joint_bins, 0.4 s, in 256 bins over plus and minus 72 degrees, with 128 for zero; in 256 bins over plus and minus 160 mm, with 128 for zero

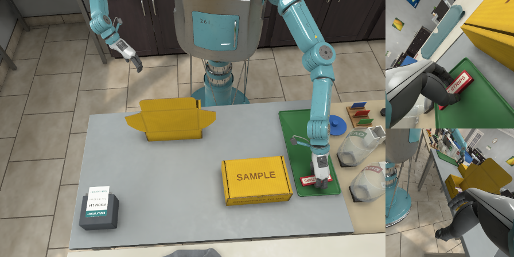R joints 110 108 -119 128 107 -54 -48, 289 -348 924, -8 5 -100, 50 87 0, 69, tips 15 5 125, 21 89 125, 4 89 125. L joints 63 41 -63 44 44 -43 33, 640 489 801, -2 10 -99, -93 -36 -2, 31, tips 15 -23 125, 21 -69 126, 4 -69 126. Torso joints 306. Base. Camera 1199 184 1950, -51 -16 -84, -22 98 -5

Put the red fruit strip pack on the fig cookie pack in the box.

128 128 128 128 128 128 128 185 128 128 128 128 128 128 128 128 128 134 137 125 144 131 117 132 44 127 127 128 128 129 128 128 130 128 128 128 128 128
